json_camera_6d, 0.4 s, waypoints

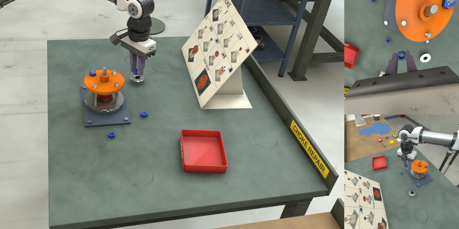R -116 -147 1358, -10 78 62, -75 -47 47, 21. Base. Camera 896, 10 -78 -62
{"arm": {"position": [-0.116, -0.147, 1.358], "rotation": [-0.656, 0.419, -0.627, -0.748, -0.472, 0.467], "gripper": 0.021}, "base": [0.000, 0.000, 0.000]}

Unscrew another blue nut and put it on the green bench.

{"arm": {"position": [-0.093, -0.103, 1.419], "rotation": [-0.995, -0.057, -0.081, -0.027, -0.632, 0.775], "gripper": 0.000}, "base": [0.000, 0.000, 0.000]}
